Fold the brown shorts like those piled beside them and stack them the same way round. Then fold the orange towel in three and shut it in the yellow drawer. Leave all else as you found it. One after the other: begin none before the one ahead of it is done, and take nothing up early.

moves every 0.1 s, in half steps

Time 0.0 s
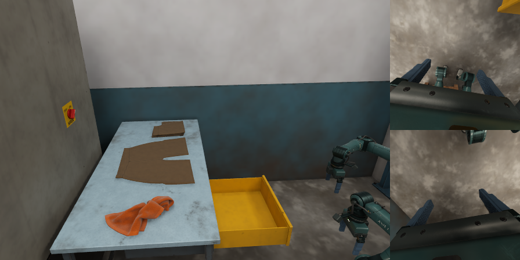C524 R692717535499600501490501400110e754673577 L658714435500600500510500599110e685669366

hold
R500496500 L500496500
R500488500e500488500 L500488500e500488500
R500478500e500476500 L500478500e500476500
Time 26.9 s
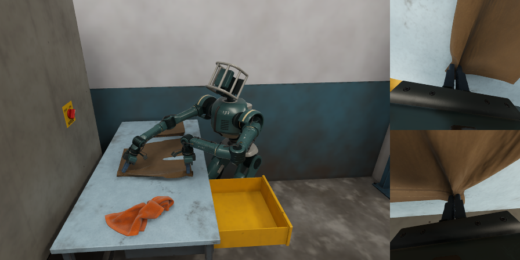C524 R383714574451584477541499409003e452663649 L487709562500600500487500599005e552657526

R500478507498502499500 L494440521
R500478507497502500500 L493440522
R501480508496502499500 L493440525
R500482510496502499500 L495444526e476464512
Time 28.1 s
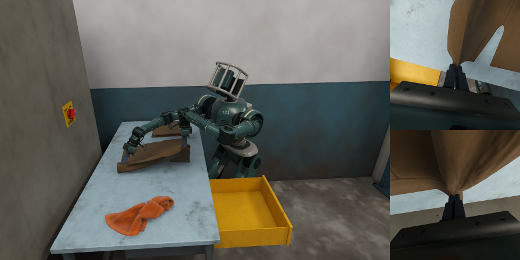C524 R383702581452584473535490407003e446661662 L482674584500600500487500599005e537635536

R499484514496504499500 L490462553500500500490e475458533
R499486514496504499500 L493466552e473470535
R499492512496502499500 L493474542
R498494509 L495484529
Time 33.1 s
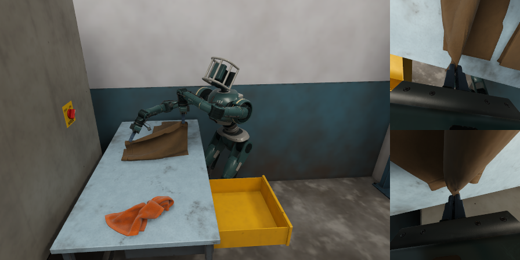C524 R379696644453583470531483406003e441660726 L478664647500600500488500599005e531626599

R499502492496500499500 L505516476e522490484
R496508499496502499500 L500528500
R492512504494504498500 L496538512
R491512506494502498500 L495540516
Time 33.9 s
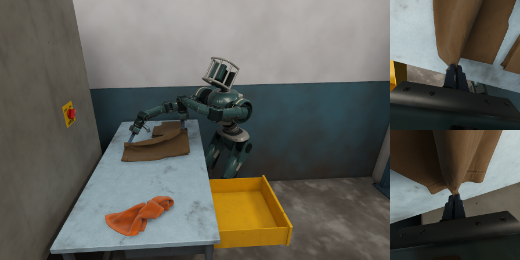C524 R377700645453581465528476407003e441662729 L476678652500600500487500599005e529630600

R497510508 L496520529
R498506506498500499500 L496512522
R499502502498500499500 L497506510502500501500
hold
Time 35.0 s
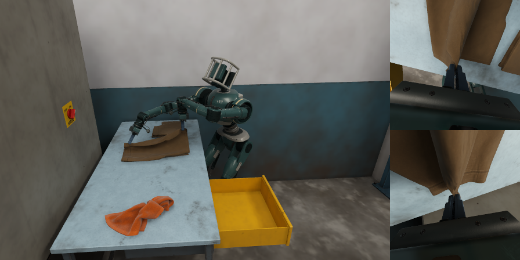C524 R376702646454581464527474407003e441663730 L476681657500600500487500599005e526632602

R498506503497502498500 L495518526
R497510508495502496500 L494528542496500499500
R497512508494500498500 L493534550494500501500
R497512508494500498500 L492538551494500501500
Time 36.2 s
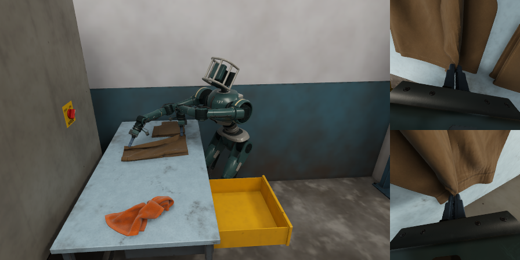C524 R374711651459578453521458412003e441670737 L471708686502599485487516598005e509641630

R497522508491502496500 L498552533491500498500
R497518508492502497500 L499542524493500500500
R496512505 L500532517496500499500
R499506502498500499500 L500516507
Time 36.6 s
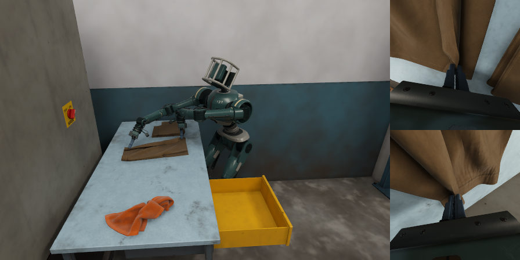C524 R373715652460577450519454413003e442672739 L470716691503598479487521597005e506646639

R498502499
hold
hold
R500500500499500502540 L502500501498500499540
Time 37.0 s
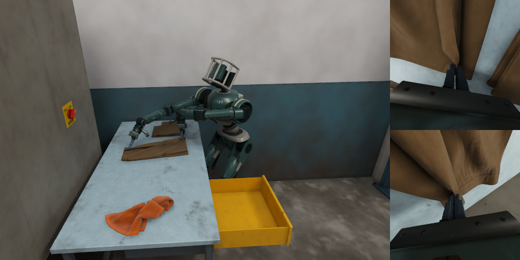C524 R373715652460577450519453414004e442672739 L470716690503598479487521597006e506646639

R500500500499500502540 L502500501498500499540
R500502500500500500540 L500500500500500500540
R500500497500500500533
hold
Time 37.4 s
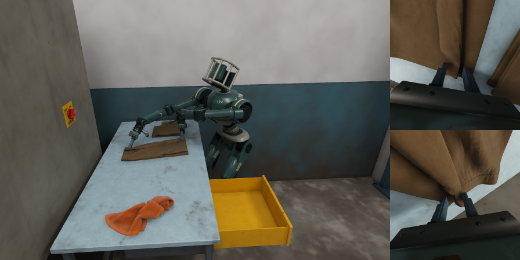C524 R373715652460576449519453414039e442673739 L471716691503598479487521597041e506646639

R500500500
hold
hold
R500500503 L500500500
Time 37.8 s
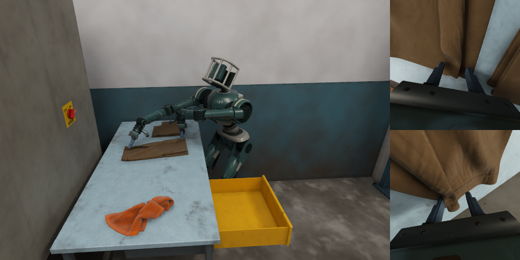C524 R373715652460576449519453414050e442673739 L471716691503598479487521597050e506646639

R499500512 L499500512504500501500
R496500522 L498498526512500501500
R494498538503500500500 L496494539516500502500
R492494551504500501500 L493492547519502501500
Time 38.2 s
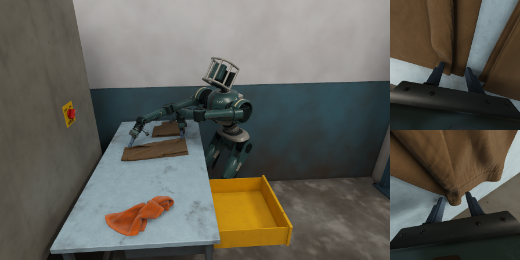C524 R373715657460577450519454413050e442673743 L470716696502599486487514598050e506648640

R497486552507504500500 L490486540519504501500e498500506
R501480546510506497500 L488478526516508502500
R506466536511508495500 L485464514516512502500
R508454533514510495500 L484452508516516502500
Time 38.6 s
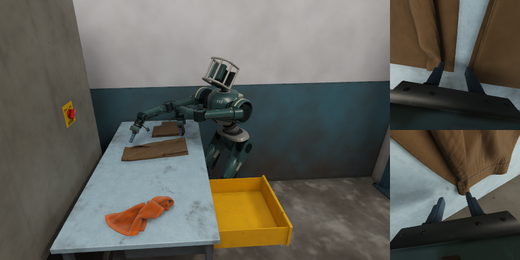C524 R373710667459580457515459410050e441669751 L467711702501600499493501600050e506647639

R509450532515512493500 L485448504512518501500
R510454530513514492500 L486452502508518499500
R514458528510516490500 L485458494506518499500
R520462527509516487500 L484462481502518501500
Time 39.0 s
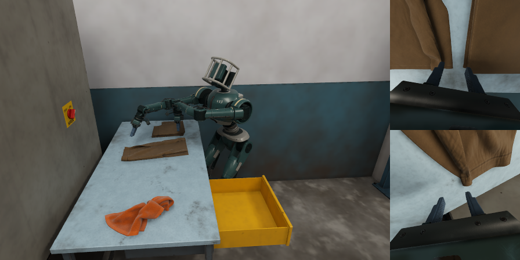C524 R376698675460587470501468405050e440663752 L464699702501600507509493599050e507644638

R525464526509518487500 L484462468500520500500
R528466526509518487500 L484464461500520500500
R531466525509518487500 L484466451500520500500
R535470523508516489500 L483470445500520500500
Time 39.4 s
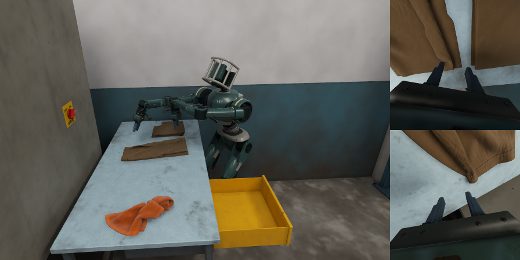C524 R382691680465592481485475404050e439659753 L460691692502600507524493597050e508641633

R530478517507514490500 L487478453500516500500
R521484513505510494500 L490486466500510500500e509484482
R511492505502504497500 L495492479e505486489
R503498502501502498500 Le500500497
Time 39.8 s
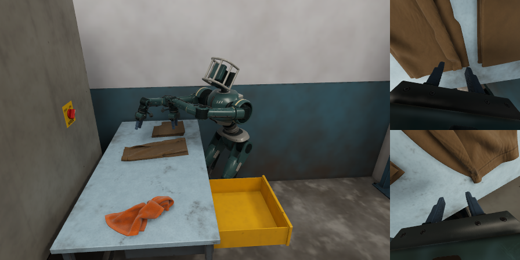C524 R386688683468594486479478405050e439657754 L459688686503600507530493595050e510638629

hold
hold
hold
hold
R501500498
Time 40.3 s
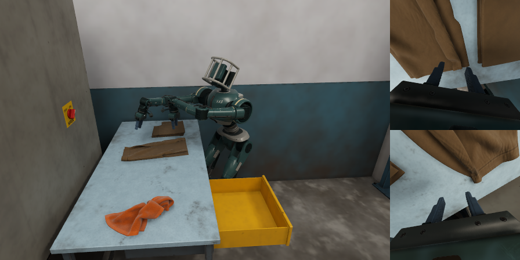C524 R386688682468594486478479405050e439657754 L459688686503600507530493595050e509639629

R502500494500498500500 L500500497 B500500498
R502500487 L500500493 B500500495
R503500482500496500500 L503500490500498500500 B501500493
R504500478500496500500 L505500486500496500500 B501500491
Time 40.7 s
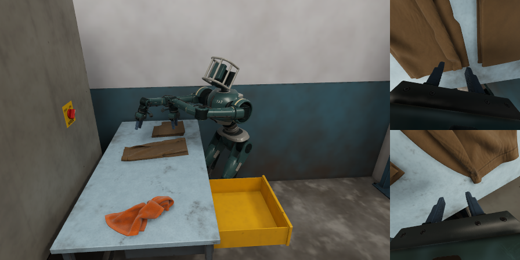C524 R386688682468594486479479405050e439657753 L459688686503600507531493595050e509639628

R505500472500496500500 L504500483500494500500 B501501488
R507498469500494500500 L505500482500494500500 B501501486
R508498464500494500500e499506470 L508500478500494500500 B501500484
R509500458500492500500 L507500476500492500500 B501500483
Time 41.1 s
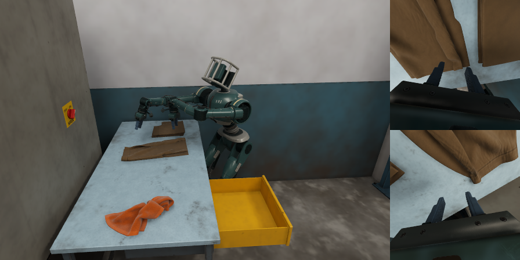C524 R387688682468594486479479405050e440657752 L459688685502600507530493595050e507639626

R508502455500492500500 L506500476498492499500 B501500481
R509498452500492500500 L509500475500492500500e512490474 B501500480
R512500451500492500500 L510500473500492500500e513490471 B502500478
R512500449500490500500 L508500470500492500500e513496470 B502500477
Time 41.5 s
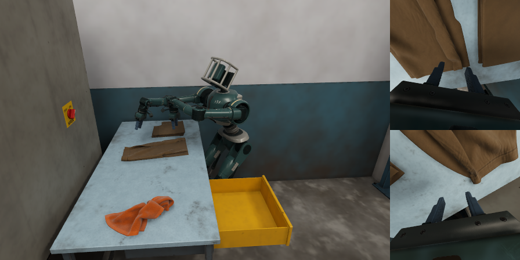C524 R387688682469594486478479405050e442657751 L459688686502600506530493595050e503638623

R510500446500490500500 L508500470500490500500e512500470 B502501477
R511500447500490500500 L510500469500490500500e512500470 B501501477
R513498446499492502500 L511498470500490500500e510502472 B501500477
R513500446499492502500 L510500471500490500500 B502500477
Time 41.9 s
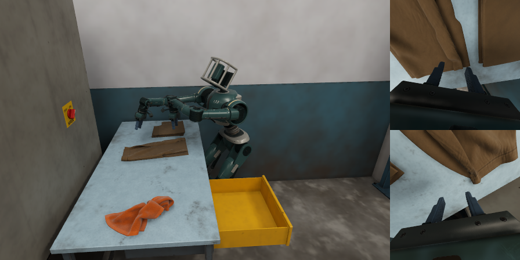C524 R387688681468594486479479405050e445656749 L459688685502600507530493595050e499638620

R511502450500490500500 L508502470500492500500 B502500478
R510502450500490500500 L507502470500492500500 B501500478
R510498452500492500500 L509500474498492499500 B501500479
R510498456500492500500 L510498476498492499500 B501501481
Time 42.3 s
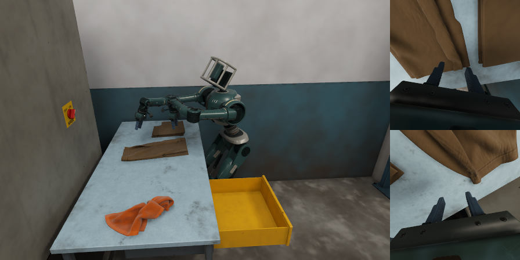C524 R387688682468594486479479405050e447654748 L459688686502600506530494595050e495639618

R508500458498492499500 L505500476501492498500 B501501483
R508500462500494500500 L506500479501494498500 B501500484
R505500468500496500500 L506500483500494500500 B501500486
R505500474500496500500 L505500485 B501500488
